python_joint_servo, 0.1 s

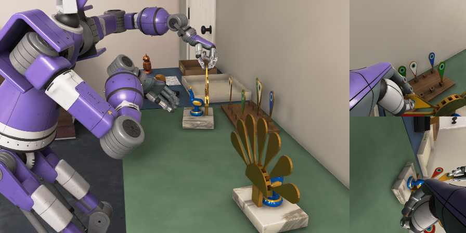R joints 72 9 -78 131 1 -102 -10, 390 88 929, 72 -28 -64, 24 96 -16, 4, tips 15 37 124, 21 56 125, 4 56 125, -12 57 122. L joints 131 89 -102 111 90 -45 30, 506 347 1013, 10 -35 -93, -100 -4 -9, 0, tips 15 -39 124, 24 -53 125, 5 -53 125, -10 -43 56. Torso joints 410. Base. Camera 542 -1119 1371, -11 93 -36, 99 11 -2
right.servo_j([1.261, 0.149, -1.361, 2.291, 0.017, -1.777, -0.175])
right.gripper.move(0.004)
right.move_thumb(0.015, 0.037, 0.124)
right.move_index(0.021, 0.056, 0.125)
right.move_middle(0.004, 0.056, 0.125)
right.move_ring(-0.012, 0.057, 0.122)
left.servo_j([2.287, 1.553, -1.781, 1.929, 1.570, -0.777, 0.530])
left.gripper.move(0.000)
left.move_thumb(0.015, -0.039, 0.124)
left.move_index(0.024, -0.053, 0.125)
left.move_middle(0.005, -0.053, 0.125)
left.move_ring(-0.010, -0.043, 0.056)
torso.move(0.410)
base.move(0.000, 0.000, 0.000)

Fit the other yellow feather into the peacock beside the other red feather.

right.gripper.move(0.005)
right.move_index(0.022, 0.056, 0.126)
right.move_middle(0.003, 0.057, 0.125)
left.servo_j([2.283, 1.552, -1.783, 1.933, 1.565, -0.773, 0.534])
left.move_thumb(0.015, -0.038, 0.124)
left.move_index(0.024, -0.054, 0.125)
left.move_middle(0.005, -0.054, 0.125)
